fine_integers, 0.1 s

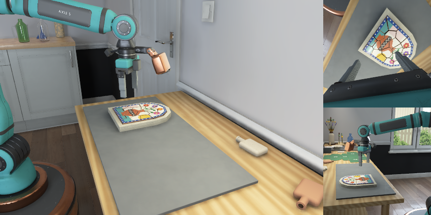R 410 -404 925, 0 0 -100, 90 44 0, 100. Camera -158 -1074 1204, 69 62 -38, 67 -75 0
41031,-40421,92466,16621,26631,41,10010

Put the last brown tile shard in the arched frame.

41364,-40970,95831,16628,26645,49,10010
